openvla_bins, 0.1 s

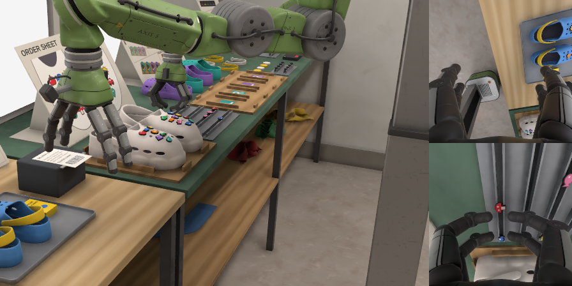R -142 -101 1900, -9 97 23, 94 16 -30, 21, tips 19 -19 130, 18 18 131, -18 18 130, -18 -19 131. L -217 15 1046, -4 93 36, -83 -23 51, 126, tips 18 74 147, 18 -74 147, -18 -74 147, -18 74 147. Base. Camera 626, 4 -93 -36

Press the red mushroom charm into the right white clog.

128 131 128 128 128 128 42 128 128 128 128 128 128 128 128 128 128 128 128 128 128 128 128 128 128 255 128 128 128 128 128 128 128 128 128 128 128 128 128 128 128
